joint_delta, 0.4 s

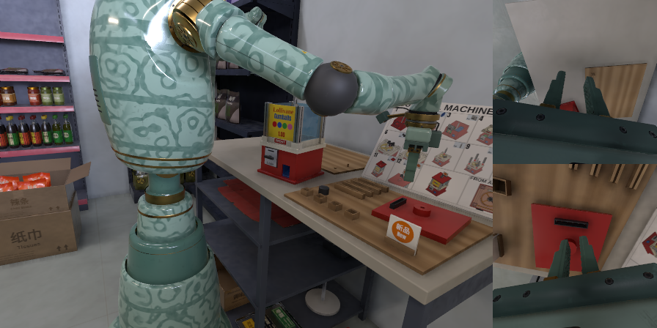R joints 47 54 -34 74 100 -115 -78, 491 -484 925, 0 0 -100, 86 52 1, 16. L joints 111 52 -88 84 147 -133 -25, 507 339 1187, 0 0 -100, 95 -30 0, 30. Torso joints 377. Base. Camera -174 -877 1143, 45 84 -29, 88 -47 3

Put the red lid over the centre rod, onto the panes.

R505479518373438560349500 B500500500
